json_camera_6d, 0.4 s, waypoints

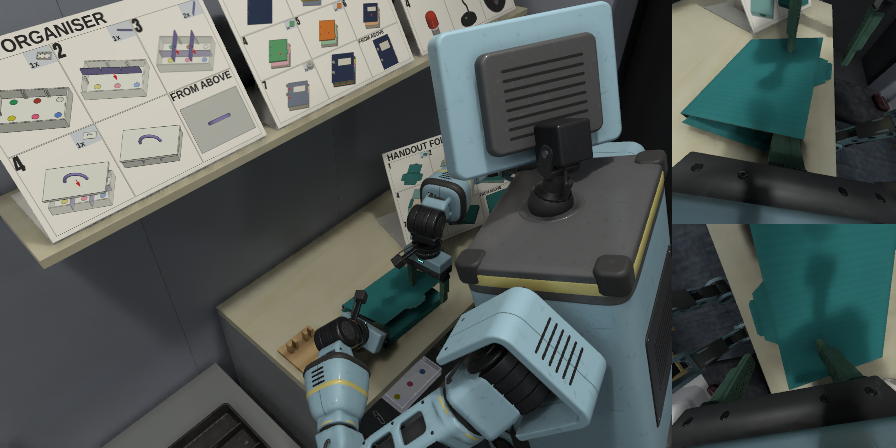R 232 163 1334, 12 81 57, -68 -36 64, 85. L 115 252 1292, 55 6 83, 76 37 -53, 0. Base. Camera 1063, -6 -77 -63
{"right": {"position": [0.232, 0.163, 1.334], "rotation": [-0.726, 0.467, -0.506, -0.678, -0.356, 0.644], "gripper": 0.085}, "left": {"position": [0.115, 0.252, 1.292], "rotation": [0.344, -0.926, -0.157, 0.760, 0.373, -0.532], "gripper": 0.000}, "base": [0.000, 0.000, 0.000]}

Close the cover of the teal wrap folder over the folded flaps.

{"right": {"position": [0.233, 0.178, 1.347], "rotation": [-0.726, 0.466, -0.505, -0.677, -0.357, 0.644], "gripper": 0.085}, "left": {"position": [0.090, 0.268, 1.273], "rotation": [0.345, -0.926, -0.154, 0.759, 0.372, -0.534], "gripper": 0.001}, "base": [0.000, 0.000, 0.000]}
